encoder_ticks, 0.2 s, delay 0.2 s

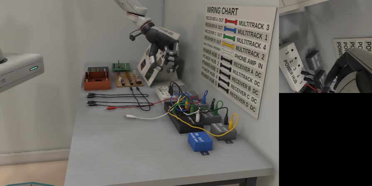R joints -46 48 83 -75 54 30, 639 358 135, 15 -64 -76, 87 44 -20, 4, tips 24 48 154, 25 86 157, 9 62 103, -14 57 91, -30 55 81. Torso joints 590. Base. Camera 759 -702 422, -20 92 -34, 98 21 0
1526,2595,2997,1198,2666,2394,4,24,48,154,25,86,157,9,62,103,-14,57,91,-30,55,81,590,0,0,2048

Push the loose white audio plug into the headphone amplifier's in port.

1661,2502,3039,1633,2576,1902,4,24,48,154,25,85,157,8,62,106,-14,57,93,-30,55,84,589,0,0,2048
